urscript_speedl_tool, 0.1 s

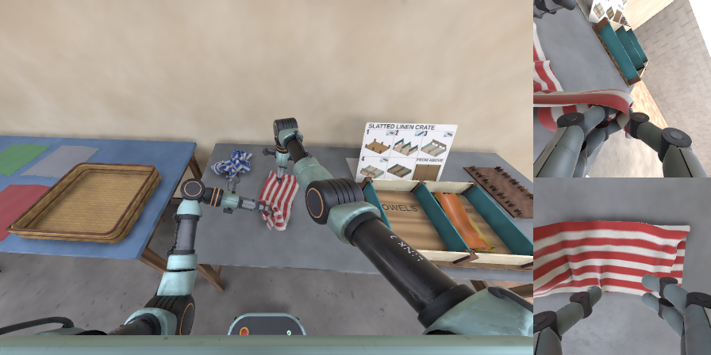R 65 577 530, 0 100 -1, 22 1 98, 45, tips 0 -32 145, 12 30 147, -12 30 147. L -6 521 328, 94 35 -3, 27 -77 -57, 0, tips 0 5 145, 12 -5 147, -12 -4 146. Base. Head 0 48. Camera 715, 0 74 67, 100 0 0

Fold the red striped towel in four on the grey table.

speedl(in_tool([0.000, 0.000, 0.000, 0.00, 0.00, 0.00]), a=5) # right
rq_move(164) # right
set_thumb([0.000, 0.000, 0.000]) # right
set_index([0.000, 0.000, 0.000]) # right
set_middle([0.000, 0.000, 0.000]) # right
speedl(in_tool([0.000, 0.000, 0.000, 0.00, 0.00, 0.00]), a=5) # left
rq_move(255) # left
set_thumb([0.000, 0.000, 0.000]) # left
set_index([0.000, 0.000, 0.000]) # left
set_middle([0.000, 0.000, 0.000]) # left
set_base([0.050, -0.217, 0.35])
set_head([0.00, 0.00])
